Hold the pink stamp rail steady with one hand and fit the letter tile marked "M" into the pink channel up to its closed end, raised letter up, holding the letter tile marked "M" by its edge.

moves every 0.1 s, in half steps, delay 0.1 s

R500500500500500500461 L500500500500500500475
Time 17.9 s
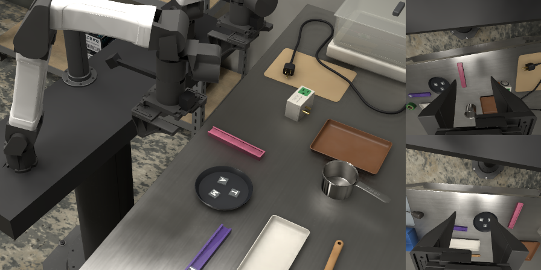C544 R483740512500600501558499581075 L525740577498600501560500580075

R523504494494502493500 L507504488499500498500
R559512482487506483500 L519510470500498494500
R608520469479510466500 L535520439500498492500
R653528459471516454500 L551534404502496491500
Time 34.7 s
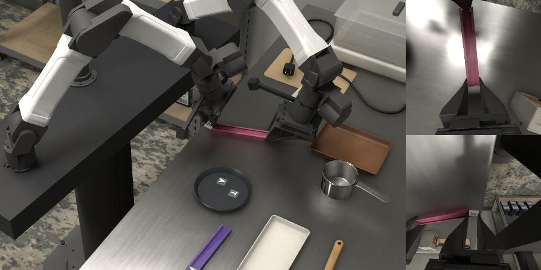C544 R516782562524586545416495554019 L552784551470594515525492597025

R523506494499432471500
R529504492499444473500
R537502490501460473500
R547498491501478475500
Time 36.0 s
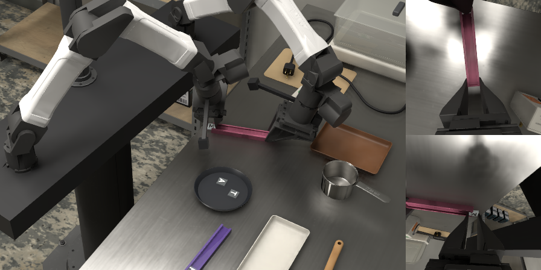C544 R517782561517583553403504525019 L553784551470594515525492597025

R562494494500504485509
R562494492500504484509
R556496493500504484509
R544496494
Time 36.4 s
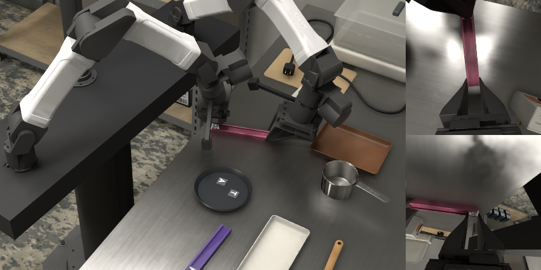C544 R520782560519583553404505526020 L553784551470594515525492597025

hold
hold
R549498489498502484510
R562496485496502476503
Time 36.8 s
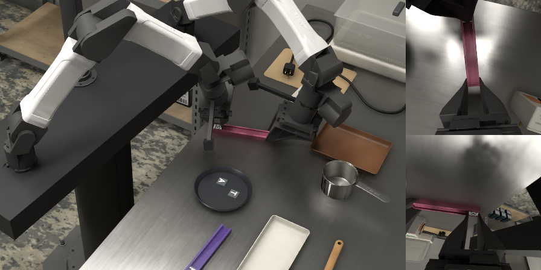C544 R522781560520582553404506527030 L553784551470594515525492597025

R574482484489506459500
R579468485484508442500
R571462487480508435500
R558458484480508435497
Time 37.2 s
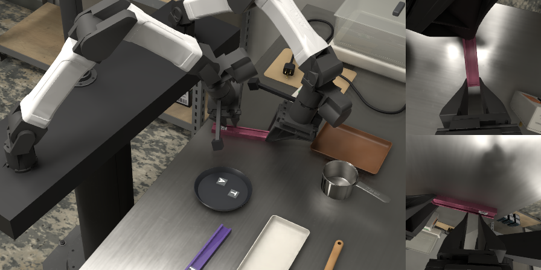C544 R530780558536580549407524529023 L553784551470594515525492597025

R558448491483506436500
R564446491483506436496
R563462489483504438500
R560480486482504443496
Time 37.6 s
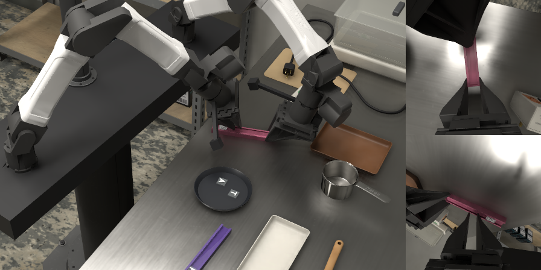C544 R534779557554574541416546528016 L553784551470594515525492597025

R557484487481504445500
R557484489482504447500
R547500491482502455500
R532526489482498470500
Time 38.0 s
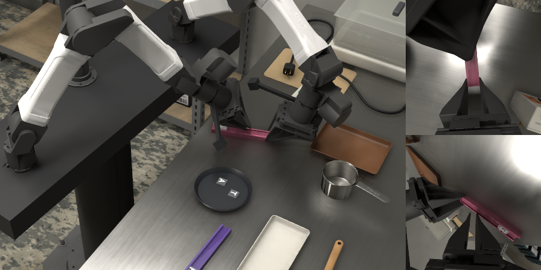C544 R541777555570562535429566525012 L553784551470594515525492597025

R519548487485496492500
R517556485490494509500
R527544484
R540530487
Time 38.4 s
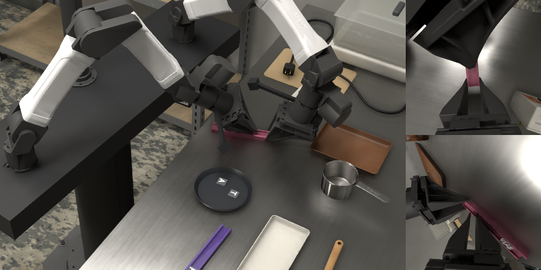C544 R544780554572561533431570521012 L553784551470594515525492597025

R540526485498500507500
R532522487499500504500
R518522491
hold
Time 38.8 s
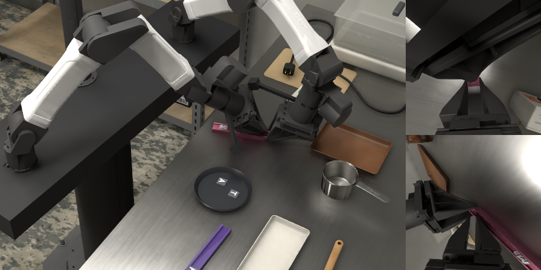C544 R550780553572561533432570521012 L553784551471594515525492597025

hold
hold
R490492501501502498500
R477466506506506490500
R446452515507508488500
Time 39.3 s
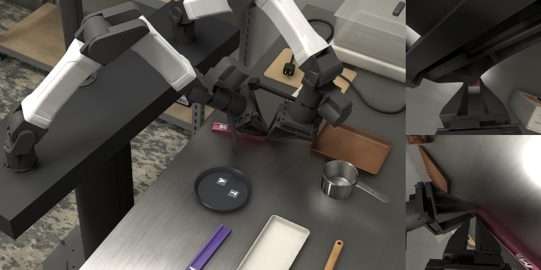C544 R550780553573560533432570522012 L553784551471594515525492597025

R413446517507508488500
R391446525
R386452531508504492500
R398462528506502492500
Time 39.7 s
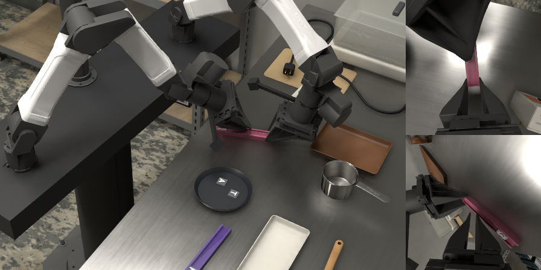C544 R534777556573559534433571523012 L553784551470594515525492597025

R413476521507502494500
R435502513502500499500
R452524507499500504500
R471524501499500504500
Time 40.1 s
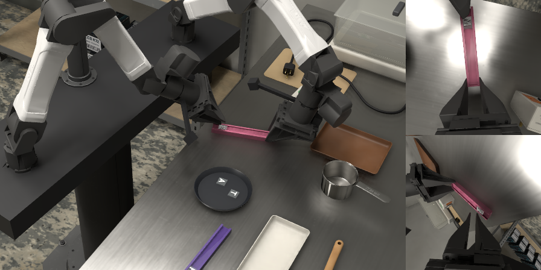C544 R521778559572560535431569522012 L553784551470594515525492597025

hold
R494506500500502500500
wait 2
R503508505
R509512510
R511516510501500502500
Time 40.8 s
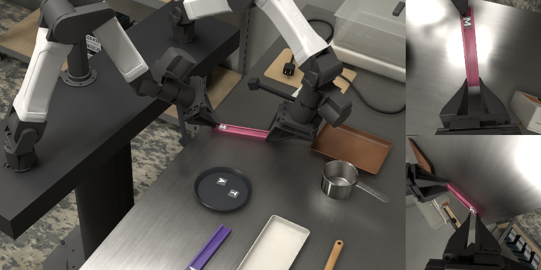C544 R520779559571561535430569521012 L553784551470594515525492597025

R512518507
R515518502499498502500
R517520495497496505500
R525522493498494507500
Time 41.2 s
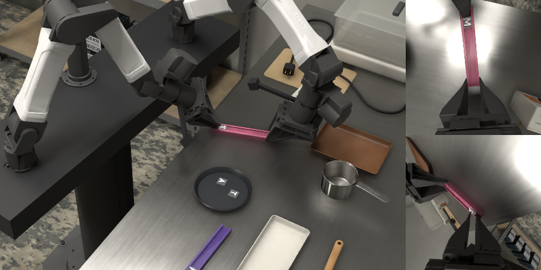C544 R521780560570562535430568521012 L553784551470594515525492597025

R532524489
R540528487496494509500
R547532483497494511500
R557534481
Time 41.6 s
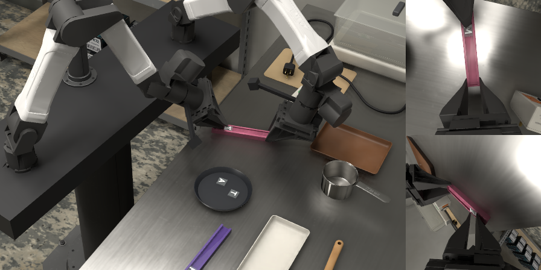C544 R527781558571561536430569520012 L553784551470594515525492597025

R563536479
R563536481
R559536482
R555532483497496511500
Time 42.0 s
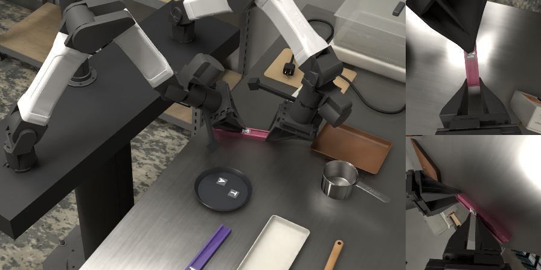C544 R539780555571561536431569521012 L553784551470594515525492597025

R548530485496498509500
R542528487498498507500
R534526489499500504500
R523524492
